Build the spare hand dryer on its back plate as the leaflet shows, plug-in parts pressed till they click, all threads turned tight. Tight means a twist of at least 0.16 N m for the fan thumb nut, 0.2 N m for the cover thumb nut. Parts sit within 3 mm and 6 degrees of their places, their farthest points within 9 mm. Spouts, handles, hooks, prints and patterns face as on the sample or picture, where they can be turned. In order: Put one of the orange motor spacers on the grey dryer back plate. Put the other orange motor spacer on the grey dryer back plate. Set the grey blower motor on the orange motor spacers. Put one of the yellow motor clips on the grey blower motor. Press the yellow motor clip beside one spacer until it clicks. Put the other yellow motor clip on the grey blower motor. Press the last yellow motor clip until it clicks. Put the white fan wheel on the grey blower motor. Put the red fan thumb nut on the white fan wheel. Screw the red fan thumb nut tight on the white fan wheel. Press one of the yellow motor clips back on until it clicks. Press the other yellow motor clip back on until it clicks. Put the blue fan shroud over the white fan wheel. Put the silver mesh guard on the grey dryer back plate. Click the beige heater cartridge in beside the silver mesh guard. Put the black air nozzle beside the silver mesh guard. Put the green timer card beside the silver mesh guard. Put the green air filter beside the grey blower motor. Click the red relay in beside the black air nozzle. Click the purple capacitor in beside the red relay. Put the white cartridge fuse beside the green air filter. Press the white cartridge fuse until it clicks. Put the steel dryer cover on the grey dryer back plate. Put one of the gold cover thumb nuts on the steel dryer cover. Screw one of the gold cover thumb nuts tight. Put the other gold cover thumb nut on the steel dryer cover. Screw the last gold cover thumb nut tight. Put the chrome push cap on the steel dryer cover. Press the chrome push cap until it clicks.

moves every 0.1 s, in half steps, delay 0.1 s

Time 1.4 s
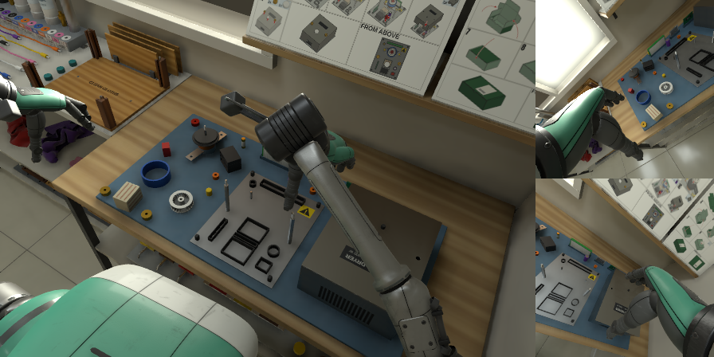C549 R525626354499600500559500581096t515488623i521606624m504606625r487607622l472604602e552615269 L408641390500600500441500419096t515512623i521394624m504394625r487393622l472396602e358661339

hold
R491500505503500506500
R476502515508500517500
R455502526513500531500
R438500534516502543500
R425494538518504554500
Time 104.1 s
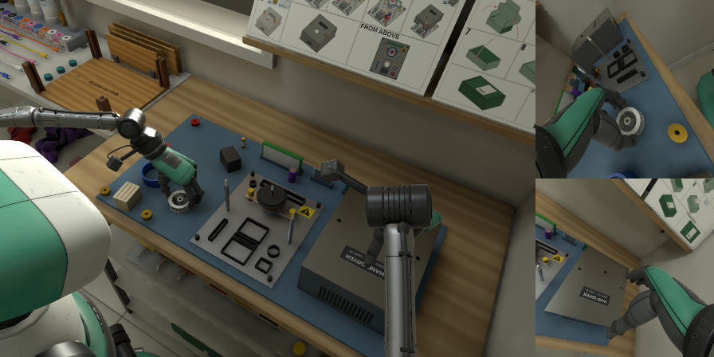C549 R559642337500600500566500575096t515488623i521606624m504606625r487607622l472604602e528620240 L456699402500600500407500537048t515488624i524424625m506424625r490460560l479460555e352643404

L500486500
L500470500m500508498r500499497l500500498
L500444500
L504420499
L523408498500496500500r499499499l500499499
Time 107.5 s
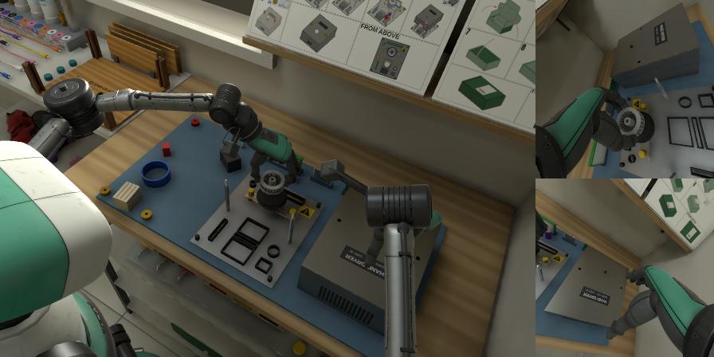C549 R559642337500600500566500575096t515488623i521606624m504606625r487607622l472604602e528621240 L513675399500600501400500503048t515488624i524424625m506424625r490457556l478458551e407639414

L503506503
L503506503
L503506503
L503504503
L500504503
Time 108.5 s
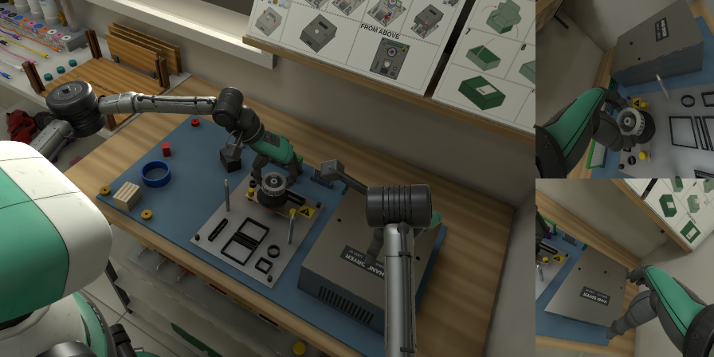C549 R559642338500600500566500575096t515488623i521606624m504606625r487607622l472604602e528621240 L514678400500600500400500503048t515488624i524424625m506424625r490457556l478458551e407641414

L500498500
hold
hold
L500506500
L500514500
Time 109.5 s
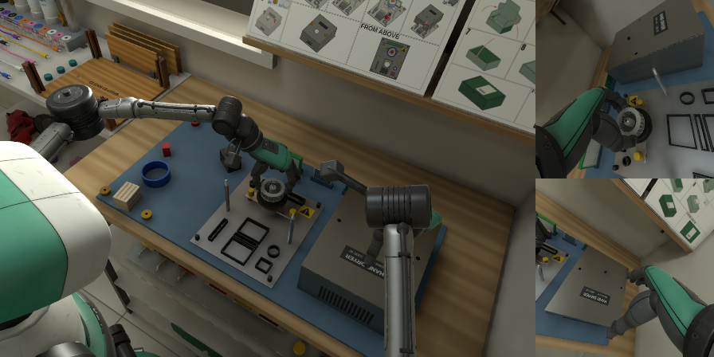C549 R559642338500600500566500575096t515488623i521606624m504606625r487607622l472604602e528621240 L514684400500600500400500503048t515488624i524424625m506425625r490457556l478458551e406643414

L500510500
hold
hold
hold
Lt501488499i499505499m500505499
Lt500496500i500502500m500502500
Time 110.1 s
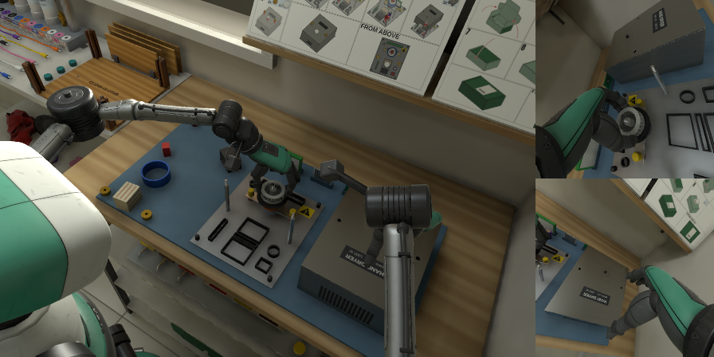C549 R559642337500600500566500575096t515488623i521606624m504606625r487607622l472604602e528621240 L514685400501600500400501503048t514488624i524424625m506424625r490457556l478458551e406644414

Lt500501500i500499500m500499500
Lt500501500i500498500
Lt500501500i500498500m500498500
Lt500502500i500497500m500497500
Lt500505500i500493500m500492500r500501501l500501501
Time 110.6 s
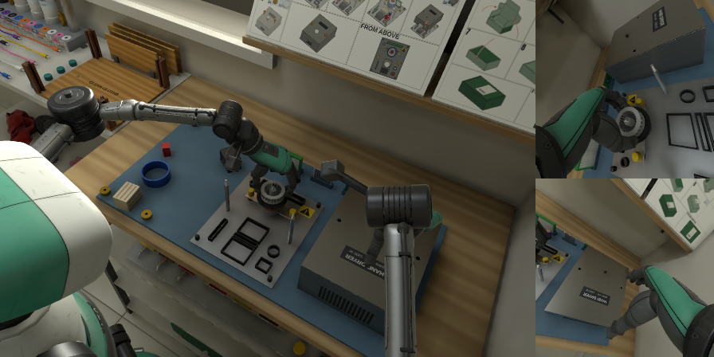C549 R559642338500600500566500575096t515488623i521606624m504606625r487607622l472604602e528621240 L514686400500600500400500503053t514491624i524422625m506422625r490457556l478458551e406644414

Lt500506500i500491500m500491500r500501502
Lt501503500r500502506l501502505
Lt501500500r500501504l501501504
Lt501498500r500503504l501501506
Lr500501505
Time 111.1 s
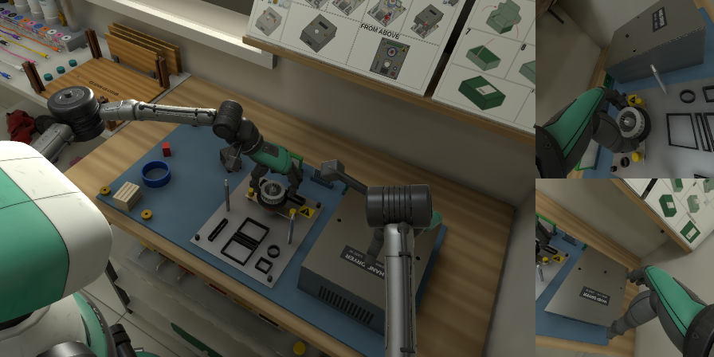C549 R559642337500600500566500575096t515488623i521606624m504606625r487607622l472604602e528621240 L514686400500600500400500503066t515494624i524413625m506413625r490459561l478460556e406644414

Lt500499500i499500500l500501504
Ll500500502
hold
L499498499r500500501
L499486499
L497472503e500482500
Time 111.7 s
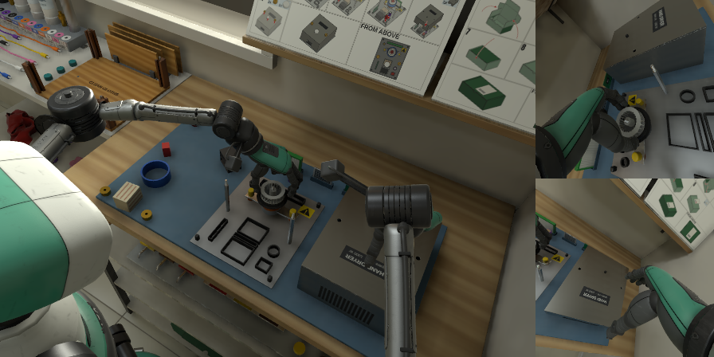C549 R559642338500600500566500575096t515488623i521606624m504606625r487607622l472604602e528621240 L514685400500600500400500503065t515494624i523413625m506413625r490460566l478461560e406644414

L490456515500494500500
L476452533500488500500t500497500i500503500m500503500
L457474557500482500500t500491500i500509500m500508500
L444502578500476500500t500488500i500512500m500512500
L435520589499472501500t500493500i500507500m500507500
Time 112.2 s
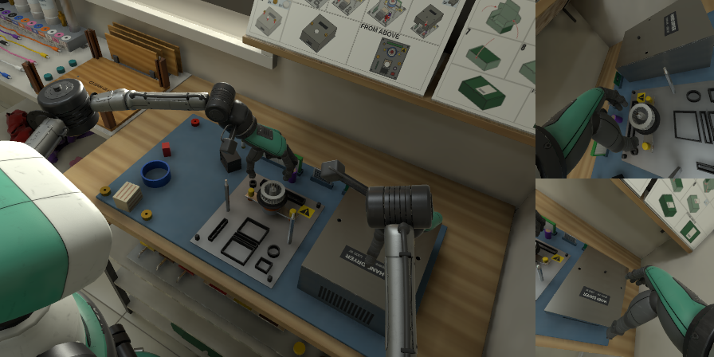C549 R559642337500600500566500575096t515488623i521606624m504606625r487607622l472604602e528621240 L508677409501600501400501493055t515489624i523418625m506418625r490460566l478461560e398641415

L435520589499472501500t500496500i500502500m500502500r500500499e436502503
L437520587500472500500t500501500i500502500m500502500r500499500e442500500
L437520587500472500500t500497500i500503500m500503500e445502497
L435522589501472501500t500499500i500501500m500501500
L435522589501472501500t500492499i500503500m500503499r500500499l501500499
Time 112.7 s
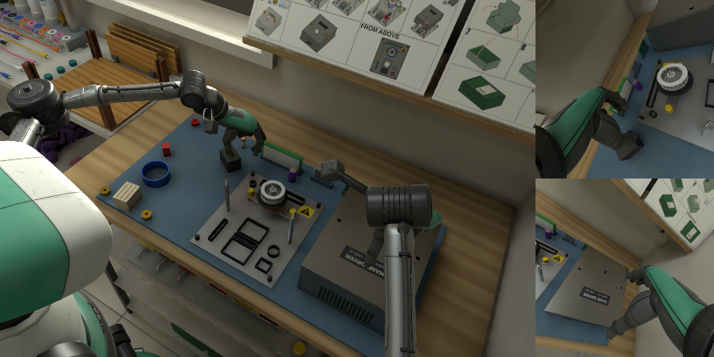C549 R559642337500600500566500575096t515488623i521606624m504606625r487607622l472604602e528621240 L491683432500600500405500468042t515483624i523425625m506425625r490459566l478461560e383642415

L437520587500472500500t499500500i501500500m500501500r500501500l501500500
L437520587500472500500t500495499i500503499m500503499r500500499
L435520589500472500500t500501500i500501500m500500501r500500501
L437520587501472501500i500500501
L437520587501472501500i500499501
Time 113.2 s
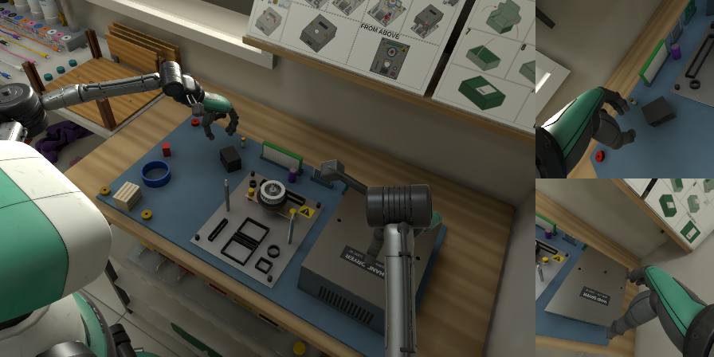C549 R559642337500600500566500575096t515488623i521606624m504606625r487607622l472604602e528621240 L474688455500600500416500445036t515478624i524428625m506427625r490460566l479461559e373644413

L437520587500472500500e486498497
L441520583500474500500e487496495
L449518574500476500500
L462512553501482501500
L475508532501488501500
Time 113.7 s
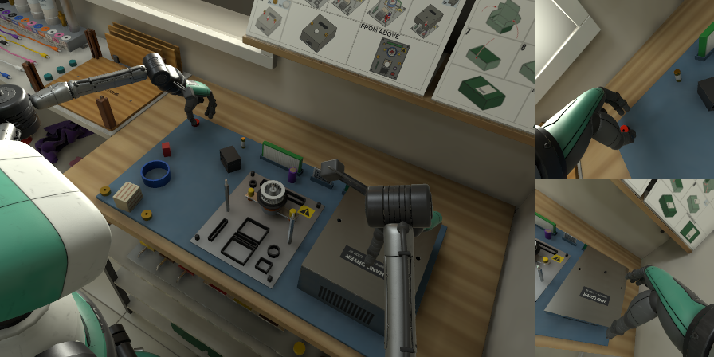C549 R559642338500600500566500575096t515488623i521606624m504606625r487607622l472604602e528620240 L459694476500600499431499427038t515480624i524427626m506427626r490460566l479461560e371644412

L488502514
hold
L500498500
hold
hold
L500500500
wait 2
L497506497
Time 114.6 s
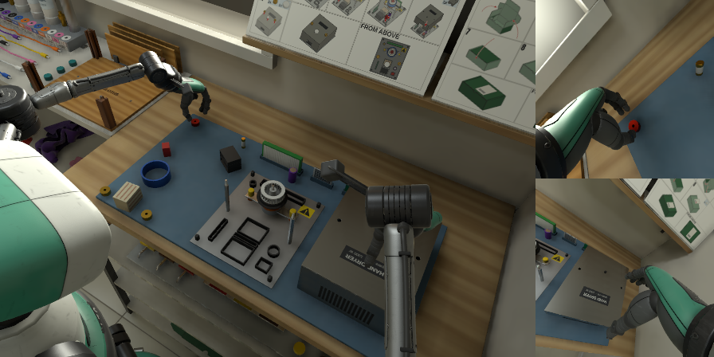C549 R559642337500600500566500575096t515488623i521606624m504606625r487607622l472604602e528620240 L457694479499600500434499425038t515480624i524427626m506427626r490460566l479461560e371644412

L493512496500500497500
L492518497
L494522497
L497522497
L499518499
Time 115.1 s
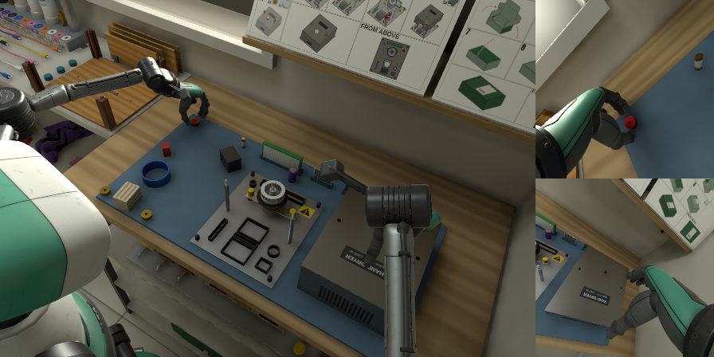C549 R559642338500600500566500575096t515488623i521606624m504606625r487607622l472604602e528621240 L455699478501600500434500425038t515480624i524427626m506427626r490460566l479461560e369645412

L500510500
hold
hold
Lt500498500i500504499m500504499
Lt500496500i500507499m500506499
Li500506500
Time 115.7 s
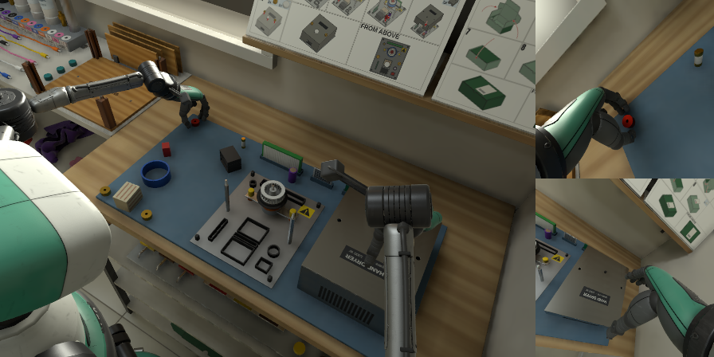C549 R559642337500600500566500575096t515488623i521606624m504606625r487607622l472604602e528620240 L455700478501600500434500425035t515479624i524429625m506428625r490460566l479461560e370645412

Lt500496500i500504500m500505500
Lt500497500i500504500m500504500
Lt500497500i500505500m500504500
Lt500497500m500505500
Lt500497500i500504500m500504500
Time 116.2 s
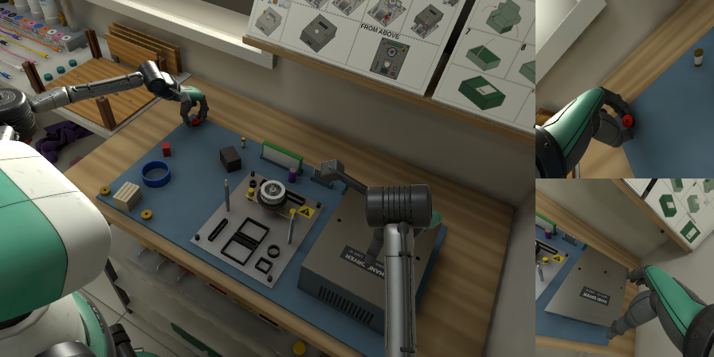C549 R559642337500600500566500575096t515488623i521606624m504606625r487607622l472604602e528620240 L455700478501600500434500425022t515474624i524437625m506436625r490460566l479461560e370645412

Lt500501500i500505500m500505500
Li500503500m500499500
Lt500494499i500502499m500502499r500500499
Lt501487497i499502498m500503498r500500497l500500498
Lt501485497i499504499m499506498
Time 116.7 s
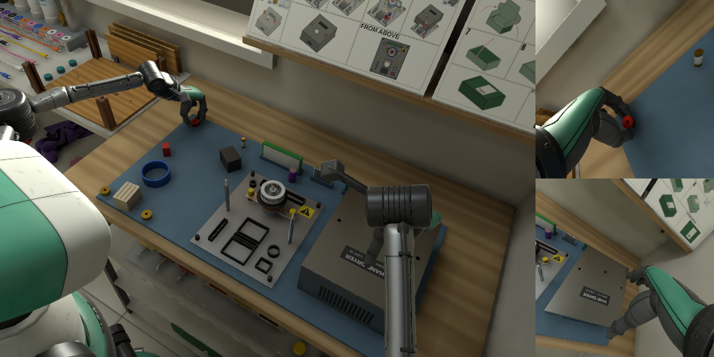C549 R559642337500600500566500575096t515488623i521606624m504606625r487607622l472604602e528621240 L455700478501600500434500425021t515475624i524440626m506438625r490460566l479461560e370645412

Lt501490498i499504499m499505498r500500497l501500497
Li499505499r500500497
Lm500506498r500500497l501500498
Lt501490498r500500497l500500498
L500498500i499505498r500500497l500500498
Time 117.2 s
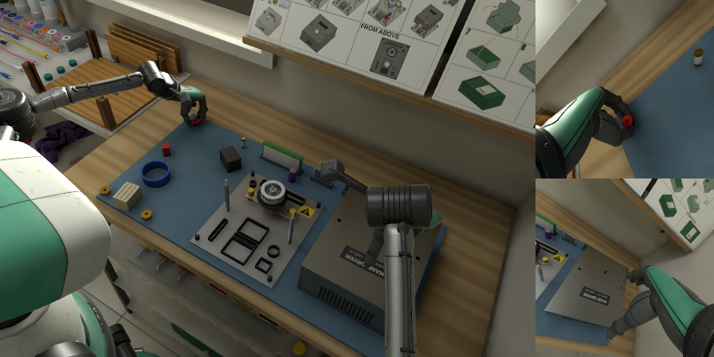C549 R559642337500600500566500575096t515488623i521606624m504606625r487607622l472604602e528620240 L455700478501600500434500425018t515472624i524439626m506438625r490460561l480461556e370645412

L499486499t501489497l500500498
L503472494r500499497l500500498
L518462475t501488497l500499498
L535460450i499506498
L550464428m500506497r499499499l500499499
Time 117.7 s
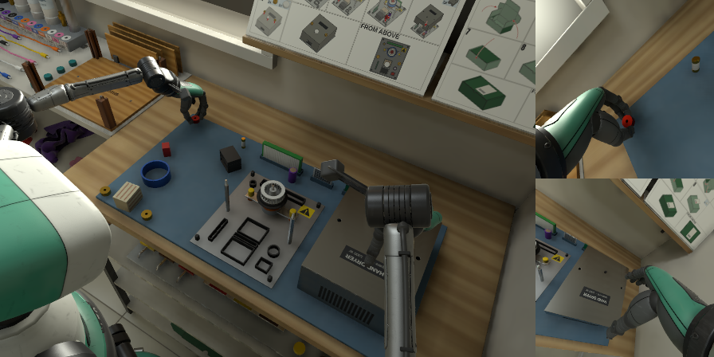C549 R559642338500600500566500575096t515488623i521606624m504606625r487607622l472604602e528620240 L458695475501600500434500425018t515472624i523439625m506439625r491459557l479460552e369644412

L557470415t501487496m500507497r499499499l500499499
L563474410e520490506
L563476410500500503500r500499499l500499499
L563474410r500498499
L563476410
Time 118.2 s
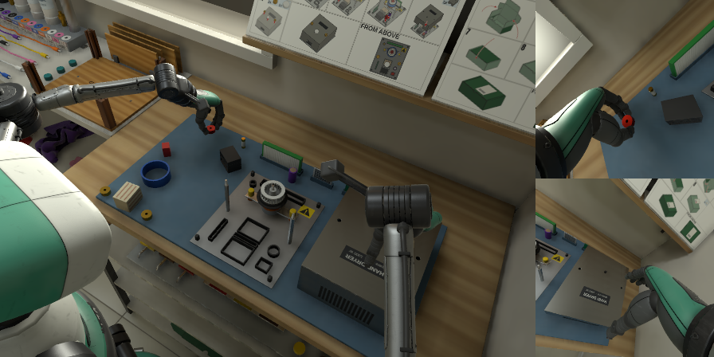C549 R559642337500600500566500575096t515488623i521606624m504606625r487607622l472604602e528621240 L473687453500600500434500425017t515472624i523439625m506439625r490458556l478458551e375642414

L563474410
L563474410
L563474410e561486506
L563474410e566484503
L563476410e569488500
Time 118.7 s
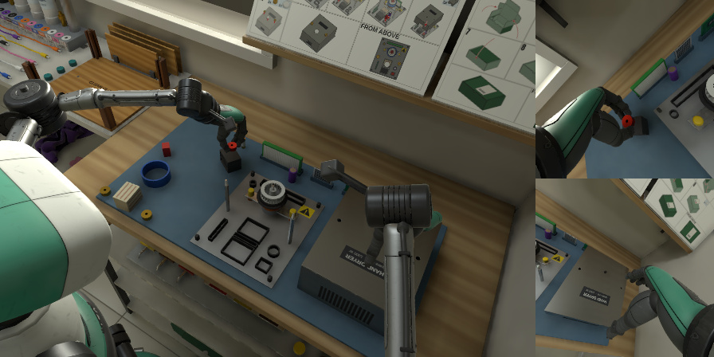C549 R559642338500600500566500575096t515488623i521606624m504606625r487607622l472604602e528620240 L490681429500600500434500425017t515472624i523439625m506439625r490457556l478458551e390640415

L563476410e576488496
L562474411e579484491
L560474412e582484485
L556478419e577486482
L547486431e567488481
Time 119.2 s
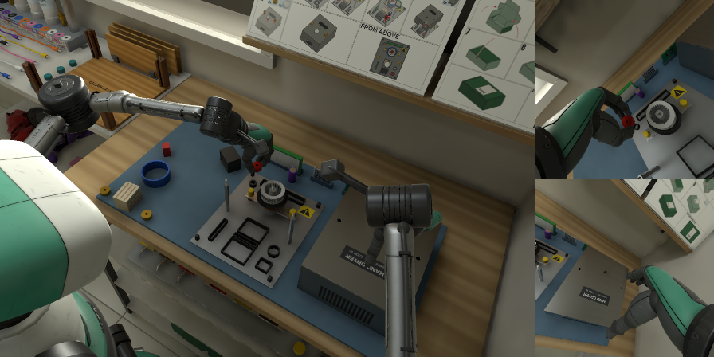C549 R559642338500600500566500575096t515488623i521606624m504606625r487607622l472604602e528621240 L506674406500600500434500425017t515472624i523439625m506439625r490457556l478458551e411636412

L531502457
L512516481500502500500
L500518497
hold
hold
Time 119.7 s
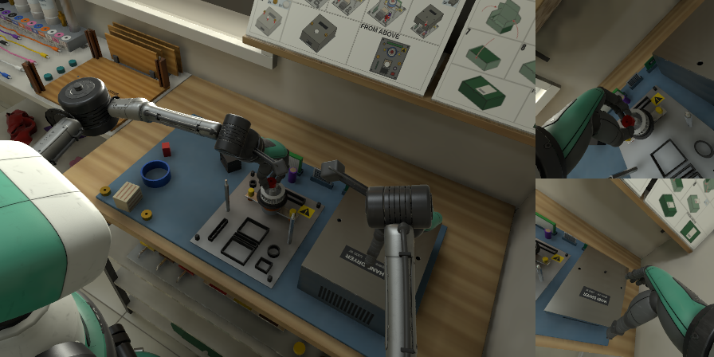C549 R559642338500600500566500575096t515488623i521606624m504606625r487607622l472604602e528620240 L512676398500600500434500425017t515472624i523439625m506439625r490457556l478458551e416637411

hold
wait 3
L503500500t500487497
L506500500
L508502500
L507502502
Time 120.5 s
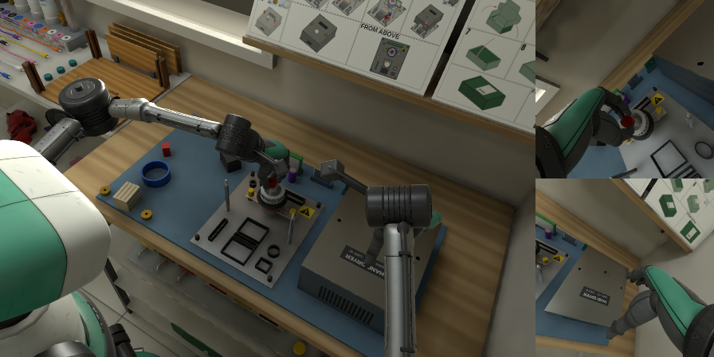C549 R559642337500600500566500575096t515488623i521606624m504606625r487607622l472604602e528620240 L513676398500600500433500425018t515472624i523439625m506439625r490457556l478458551e417637410

L504504504
L501504504
L498504504
L500504503
L500506500
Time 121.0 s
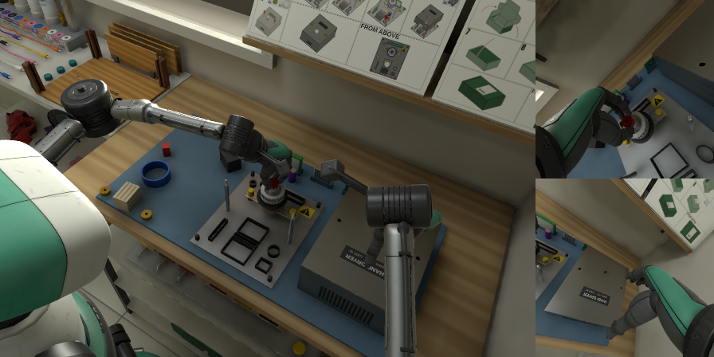C549 R559642337500600500566500575096t515488623i521606624m504606625r487607622l472604602e528620240 L513677399500600500433500425018t515472624i523439625m506439625r490457556l478458551e417637410

hold
L499504499
hold
hold
hold
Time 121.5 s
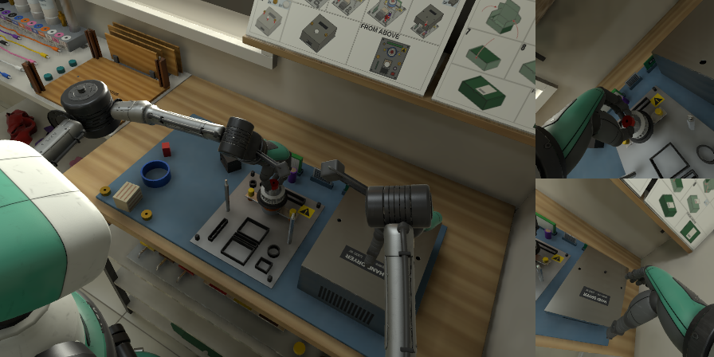C549 R559642338500600500566500575096t515488623i521606624m504606625r487607622l472604602e528620240 L513678399500600500433500425018t515472624i523439625m506439625r490457556l478458551e417638411

L500502500
L500504500
L500506500
L499506499
hold
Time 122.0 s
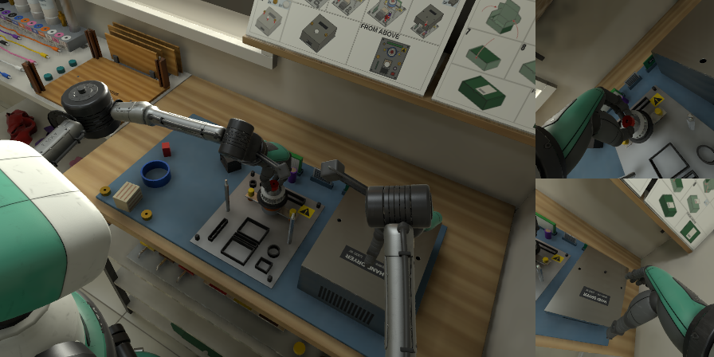C549 R559642337500600500566500575096t515488623i521606624m504606625r487607622l472604602e528620240 L513679399500600500433500425018t515472624i523439625m506439625r490457556l478458551e417638411

hold
hold
L500500500500522500500t501482495i499507498m499509496
L500500500500546500500t502481494m499510496
L500500500500570500500t502480494i499508498m499511496
L499500499500586500500e457508513
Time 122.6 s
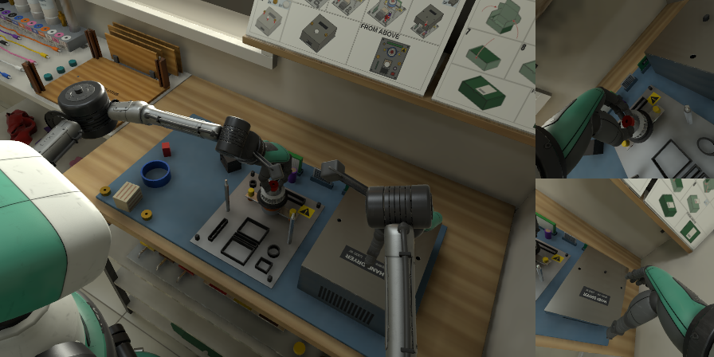C549 R559642337500600500566500575096t515488623i521606624m504606625r487607622l472604602e528620240 L513680399500600500419500441017t515471624i523439625m506439625r490457556l478458551e411640412

L499500499499594499500
L500500500499594499500
L500500500499594499500
L500500500500594500500
L500498500500596500500t499480493
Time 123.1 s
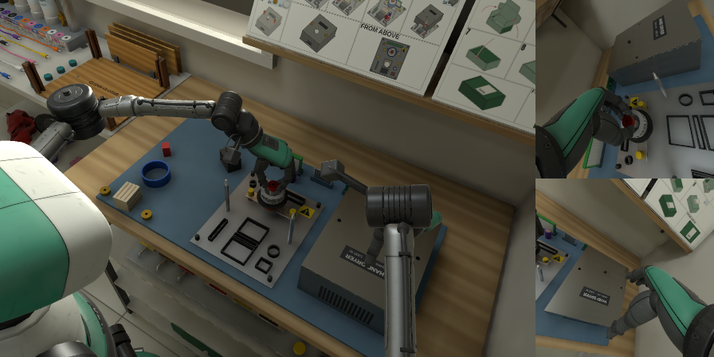C549 R559642337500600500566500575096t515488623i521606624m504606625r487607622l472604602e528621240 L513680399500600500402500520017t516472624i524440625m505440625r490457556l478458551e409644413

L500498500499596499500e556510483
L500498500499596499500
L500498500501594499500
L499498499501594499500
L499498499500594500500
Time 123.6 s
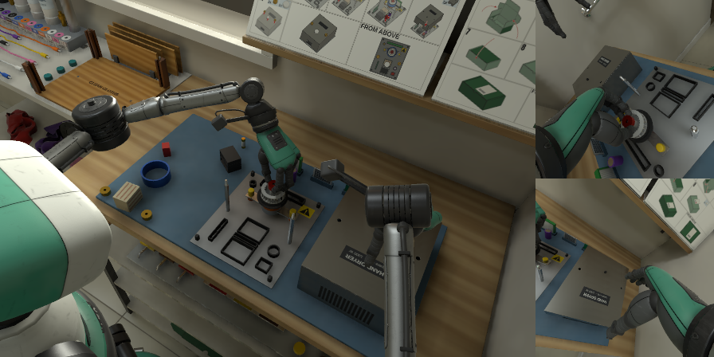C549 R559642338500600500566500575096t515488623i521606624m504606625r487607622l472604602e528621240 L513680399500600500450500587016t516471624i524439625m505439625r490457556l478458551e427646406

L500498500500582500500
L500498500503562500500
L500498500503536500500
hold
Lt498481494i499509497m500511495
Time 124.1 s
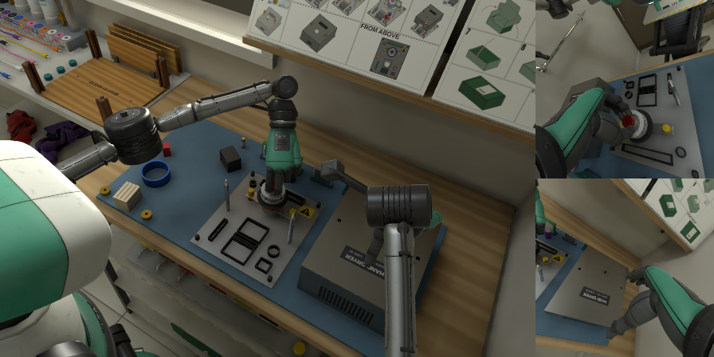C549 R559642338500600500566500575096t515488623i521606624m504606625r487607622l472604602e528621240 L513680399500600499503501600017t516471624i524439625m505439625r490457556l478458551e442642395

hold
hold
hold
hold
Lt499490498i499504499m500506498
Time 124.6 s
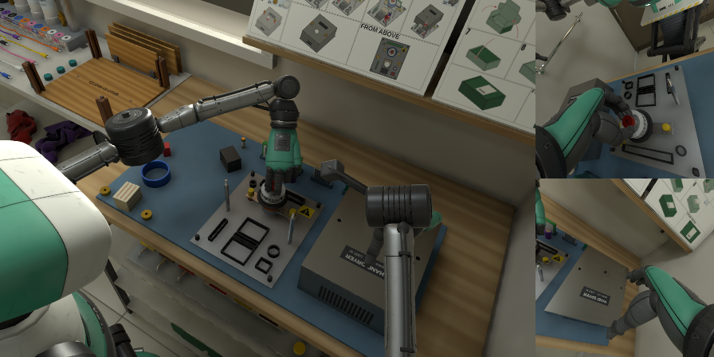C549 R559642338500600500566500575096t515488623i521606624m504606625r487607622l472604602e528621240 L513680399500600500503500600017t515472624i524440625m505439625r490457556l478458551e442642395

Lt501500500i500499500m500501500
Lt500501500m500499500
Lt500501500i500498500m500498500
Lt500501500i500498500m500498500
Lt500502500i500497500m500497500
Lt500506500i500492500m500492500r500502504l500501503
